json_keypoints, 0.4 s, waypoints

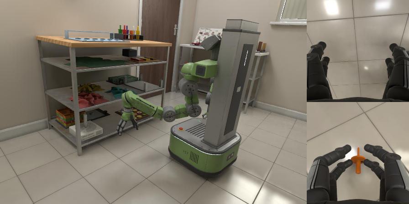R 343 -566 88, 60 -26 -76, -40 -92 0, 26, tips 19 -21 146, 18 21 147, -18 20 146, -18 -20 147. L 332 504 277, 0 0 -100, 0 -100 0, 126, tips 18 74 147, 18 -74 147, -18 -74 147, -18 74 147. Base. Camera -679 1239 962, 68 -65 -34, -67 -74 7
{"right": {"points": [271.4, -534.8, 178.7, 352.0, -545.2, 87.5, 333.7, -587.1, 87.6], "thumb": [18.7, -20.8, 146.1], "index": [18.4, 20.9, 147.1], "middle": [-18.4, 20.1, 146.5], "ring": [-18.4, -20.0, 146.7]}, "left": {"points": [332.7, 504.3, 397.0, 332.5, 431.1, 277.0, 332.5, 577.2, 276.9], "thumb": [18.4, 74.0, 146.6], "index": [18.4, -74.1, 146.5], "middle": [-18.4, -74.1, 146.5], "ring": [-18.4, 74.1, 146.5]}, "base": [0.0, 0.0, 0.000]}

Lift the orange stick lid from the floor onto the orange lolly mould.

{"right": {"points": [226.1, -512.8, 161.1, 306.0, -525.7, 69.9, 288.2, -564.9, 70.0], "thumb": [18.7, -19.0, 146.1], "index": [18.4, 20.3, 147.7], "middle": [-18.4, 19.6, 146.4], "ring": [-18.4, -18.8, 146.6]}, "left": {"points": [332.6, 504.1, 397.0, 332.4, 431.1, 276.9, 332.4, 577.2, 277.0]}, "base": [0.2, 0.2, 0.000]}
